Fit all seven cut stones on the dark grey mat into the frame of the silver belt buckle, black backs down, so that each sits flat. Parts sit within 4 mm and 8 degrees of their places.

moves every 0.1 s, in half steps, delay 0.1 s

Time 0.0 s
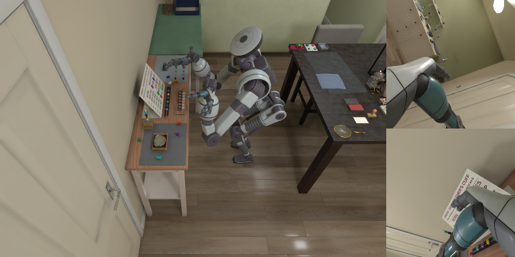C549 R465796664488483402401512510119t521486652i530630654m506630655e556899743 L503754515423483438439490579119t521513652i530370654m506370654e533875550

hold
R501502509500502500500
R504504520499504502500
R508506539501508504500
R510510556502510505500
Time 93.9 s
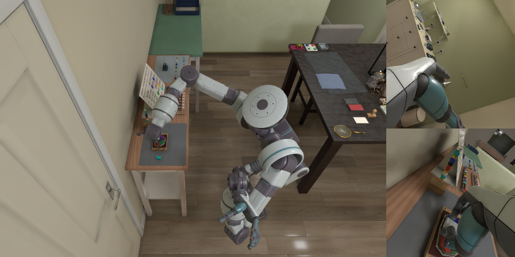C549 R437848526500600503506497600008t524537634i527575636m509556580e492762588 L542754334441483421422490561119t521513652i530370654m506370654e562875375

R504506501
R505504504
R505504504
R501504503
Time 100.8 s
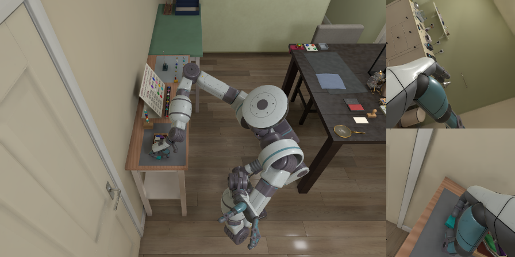C549 R444856491496600500400496504019t524530633i525586635m509554592e496763598 L542754334441483421422490561119t521513652i530370654m506370654e562875375

hold
R498500499
R496498501
R489498500
R483500500i500501500
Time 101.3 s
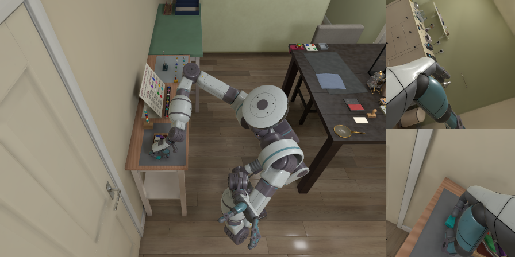C549 R443856491496600500400496504020t524530633i525587636m509554592e496763598 L542754334441483421422490561119t521513652i530370654m506370654e562875375

R485506501i500500499
R494512500t500502500i501497499
R498510499t500505500i501495500
R500504500i501495500
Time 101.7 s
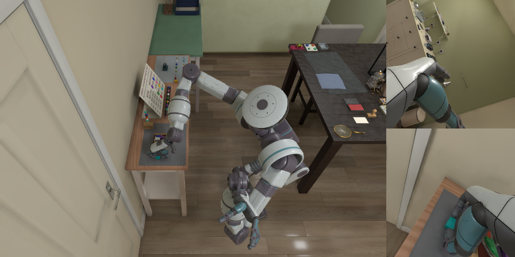C549 R441857491496600500400496504017t524532633i526584635m509554592e495764597 L542754334441483421422490561119t521513652i530370654m506370654e562875375

Ri500495500
Ri500495500
Rt500499499i500498499
Rt501502498i501496497m500500497
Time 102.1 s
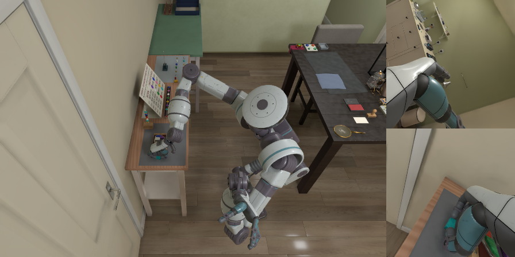C549 R441857491496600500400496504014t524533634i526581636m509554592e495764597 L542754334441483421422490561119t521513652i530370654m506370654e562875375

Rt501506497i501494496m500499496
Rm500500496
Rt500508497i501491497m500500496
Rm500500496
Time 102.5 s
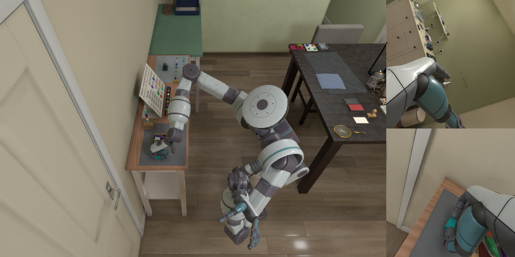C549 R441857492496600500400496504014t525534633i526581635m509554588e495764597 L542754334441483421422490561119t521513652i530370654m506370654e562875375

Rm500500496
Rm500500496
R500498500
R500488500m500500496
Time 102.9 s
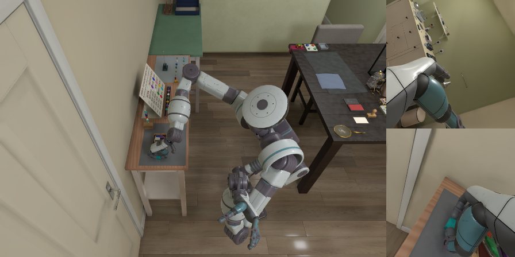C549 R441857492496600500400496504013t525534633i526581635m509554583e496764597 L542754334441483421422490561119t521513652i530370654m506370654e562875375

R499472504
R498452512500498500500
R496438524501496498500m500501498
R494432549501494498500e538484556
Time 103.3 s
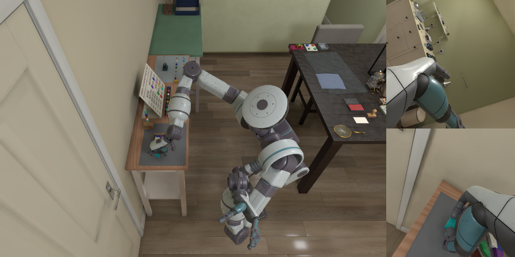C549 R441849494496600500400496502014t525534633i526581635m509555579e499760601 L542754334441483421422490561119t521513652i530370654m506370654e562875375

R489436574501492498500e551494579
R487460593500492500500e556510589
R485490597500492500500e554522587
R486514582500494500500e543532570
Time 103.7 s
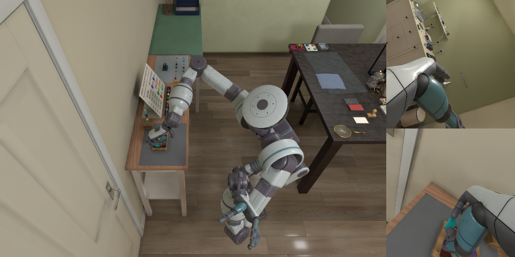C549 R439840511496600500400496497014t525534633i526581635m509555578e510761618 L542754334440483422422490562119t521513652i530370654m506370654e563875375

R488524564501496498500
R492526540
R497522520
R500514506
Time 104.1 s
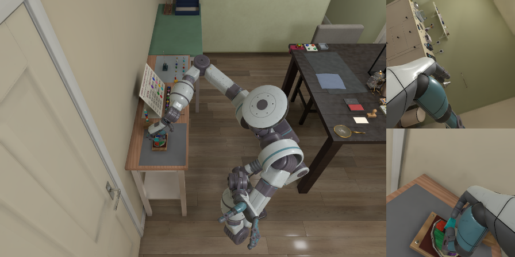C549 R437845521497600500400497495014t524534633i526581635m509555578e514766625 L542754334441483421422490561119t521513652i530370654m506370654e562875375

R499506502
hold
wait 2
R502502501499500502500
R501504503
